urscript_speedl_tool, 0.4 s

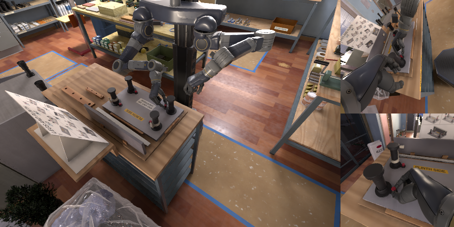R -63 692 688, 52 78 -35, -59 3 -81, 2, tips 16 34 124, 16 57 125, 7 45 63, -10 43 56, -22 42 51. L 104 584 671, 0 100 0, 100 0 -3, 30, tips 15 -24 124, 24 -69 126, 6 -69 125, -10 -40 66, -21 -39 59. Base. Camera 1605, -3 75 67, 100 4 0

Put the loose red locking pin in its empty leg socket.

speedl(in_tool([-0.005, 0.003, 0.005, 0.00, 0.00, 0.00]), a=5) # right
rq_move(255) # right
set_thumb([0.004, 0.010, -0.002]) # right
set_index([0.003, -0.014, -0.005]) # right
set_middle([0.000, 0.000, 0.000]) # right
set_ring([0.000, 0.000, 0.000]) # right
set_little([0.000, 0.000, 0.000]) # right
speedl(in_tool([0.000, 0.000, 0.000, 0.00, 0.00, 0.00]), a=5) # left
rq_move(176) # left
set_thumb([0.000, 0.000, 0.000]) # left
set_index([0.000, 0.000, 0.000]) # left
set_middle([0.000, 0.000, 0.000]) # left
set_ring([0.000, 0.000, 0.000]) # left
set_little([0.000, 0.000, 0.000]) # left
set_base([0.000, 0.000, 0.000])
